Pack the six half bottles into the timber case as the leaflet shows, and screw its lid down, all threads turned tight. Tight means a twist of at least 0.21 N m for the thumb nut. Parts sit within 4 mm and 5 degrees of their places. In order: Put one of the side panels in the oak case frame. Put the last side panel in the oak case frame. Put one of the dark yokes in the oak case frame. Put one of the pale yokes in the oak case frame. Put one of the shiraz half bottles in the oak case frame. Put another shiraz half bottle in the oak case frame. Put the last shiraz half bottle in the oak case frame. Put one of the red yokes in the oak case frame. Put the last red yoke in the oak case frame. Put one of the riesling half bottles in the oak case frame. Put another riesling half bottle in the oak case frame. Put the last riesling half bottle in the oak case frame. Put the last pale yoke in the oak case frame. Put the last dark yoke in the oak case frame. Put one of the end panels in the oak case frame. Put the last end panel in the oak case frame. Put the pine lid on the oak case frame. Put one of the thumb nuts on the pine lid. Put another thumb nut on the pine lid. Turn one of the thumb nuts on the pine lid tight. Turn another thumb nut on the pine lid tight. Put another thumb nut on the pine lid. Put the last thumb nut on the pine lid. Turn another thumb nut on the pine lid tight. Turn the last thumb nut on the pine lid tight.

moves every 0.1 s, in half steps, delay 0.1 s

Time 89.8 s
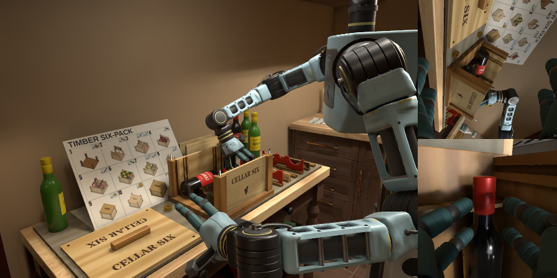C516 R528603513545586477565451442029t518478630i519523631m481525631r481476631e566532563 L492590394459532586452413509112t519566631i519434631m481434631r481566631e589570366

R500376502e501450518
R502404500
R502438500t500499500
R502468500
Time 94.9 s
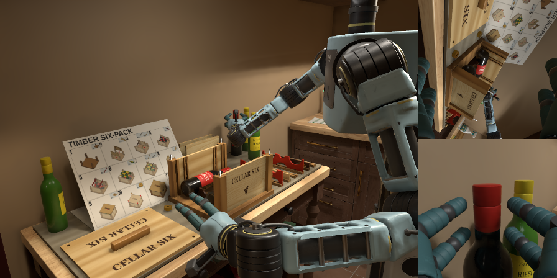C516 R530581630507481598600500493039t518473631i519527631m481527631r481473631e586544568 L492590394459532586452413509112t519566631i519434631m481434631r481566631e589571366

hold
Rt500511500i500489500r500511500
Rt500506498i500491497m500490496r500510496
Rt500515493i500476489m500474487r500525488
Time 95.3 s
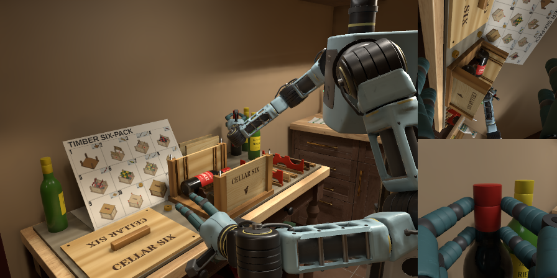C516 R530581630507481598600500493023t518481632i519520632m481520632r481481632e586544568 L492590394459532586452413509112t519566631i519434631m481434631r481566631e589571366

Rt500524487i500464479m500462477r500536478
R504486501i500464478m500462477r500537477
R502466498i500465479m500463477
R501440494496492501500
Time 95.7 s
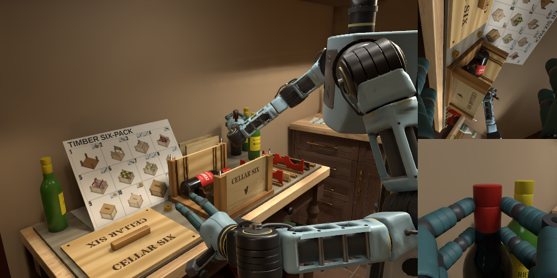C516 R530581630507481598600500493020t518482630i519519630m481519631r481482631e586544568 L492590394459532586452413509112t519566631i519434631m481434631r481566631e589571366

R500418484490480502500
R499412465479462507500
R494414447468446509500
R489422428464430513500
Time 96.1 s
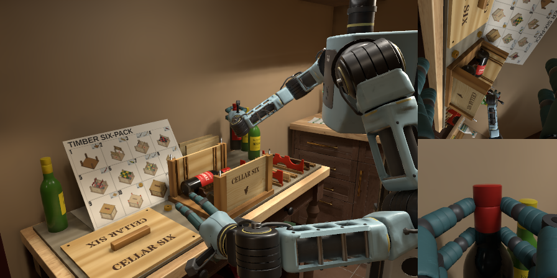C516 R529571628496488599600502505020t518482630i519519630m481519631r481482630e594537574 L492590394459532586452413510112t519566631i519434631m481434631r481566631e589571366

R483432412460420512500
R479442400462412511500
R474450391464408509500
R469456382469404503500
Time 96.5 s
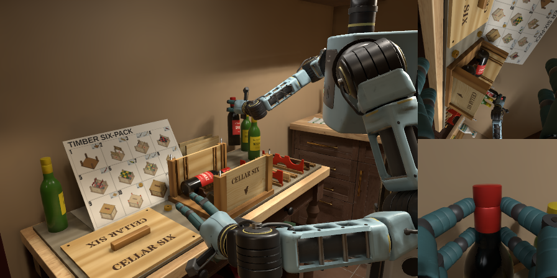C516 R526562616456507590589512543020t518482630i519518630m481519631r481483630e612520579 L492590394459532586452413509112t519566631i519434631m481434631r481566631e589571366

R464462375474402500500
R461468369481400495500
R458470362487400492500
R456474358494400487500
